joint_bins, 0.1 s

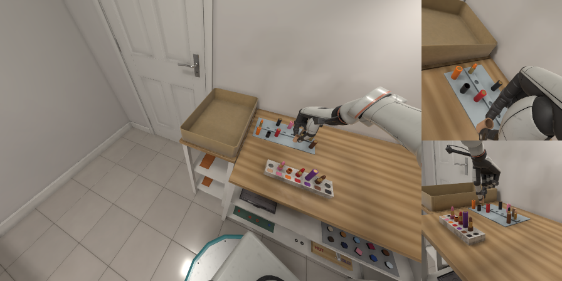R joints -16 8 101 17 49 -64, 602 257 129, 2 1 -100, 64 77 2, 6, tips 21 47 176, 22 85 178, 10 64 89, -14 60 79, -31 60 72. Torso joints 347. Base. Camera -4 213 611, 46 47 -75, 72 -70 0

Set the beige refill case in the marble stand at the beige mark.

124 116 141 129 125 130 0 129 128 128 128 128 128 128 128 128 128 128 128 128 128 128 128 128 128 128
